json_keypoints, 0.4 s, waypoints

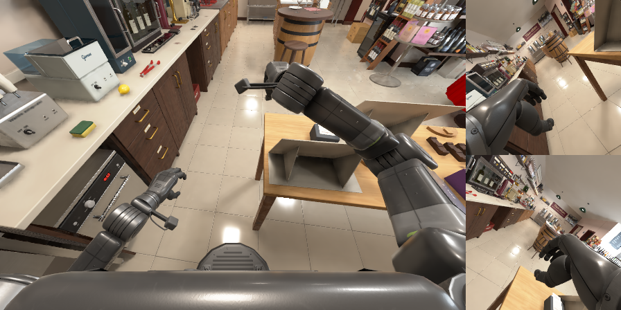R 537 -114 1201, 53 -2 -85, 85 -4 53, 27, tips 15 25 125, 21 67 125, 4 68 125, -12 69 121, -28 70 109. L 339 198 933, 41 -11 -91, -88 23 -42, 45, tips 15 -17 124, 21 -77 125, 4 -77 125, -13 -77 122, -28 -79 109. Base. Head 0 52. Camera 64 -2 1464, 62 0 -78, 0 -100 0
{"right": {"points": [473.5, -111.5, 1302.9, 517.1, -112.9, 1188.6, 557.3, -114.9, 1213.8], "thumb": [15.0, 25.4, 124.5], "index": [20.9, 67.4, 125.4], "middle": [4.2, 68.3, 125.0], "ring": [-12.5, 68.7, 121.3], "little": [-27.8, 70.4, 109.3]}, "left": {"points": [289.6, 210.8, 1042.2, 310.4, 205.6, 919.7, 367.0, 190.5, 947.0], "thumb": [15.0, -17.1, 124.0], "index": [20.9, -76.9, 125.5], "middle": [3.9, -76.7, 125.3], "ring": [-12.6, -77.1, 121.8], "little": [-27.7, -79.1, 109.2]}, "base": [0.0, 0.0, 0.000], "head": [0.000, 0.900]}

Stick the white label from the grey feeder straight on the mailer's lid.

{"right": {"points": [474.5, -111.0, 1302.6, 517.9, -112.6, 1188.3, 558.1, -114.5, 1213.5], "thumb": [15.4, 25.3, 124.1], "index": [20.9, 67.6, 125.5], "middle": [4.2, 68.4, 124.8], "ring": [-12.5, 68.7, 121.1], "little": [-27.6, 71.1, 109.2]}, "left": {"points": [290.5, 211.3, 1041.9, 311.1, 205.9, 919.5, 367.5, 190.9, 946.6], "thumb": [14.9, -17.3, 124.0], "index": [20.9, -76.7, 125.5], "middle": [3.7, -77.0, 125.5], "ring": [-12.6, -77.0, 121.8], "little": [-28.6, -79.8, 109.1]}, "base": [22.5, 25.8, -0.053]}
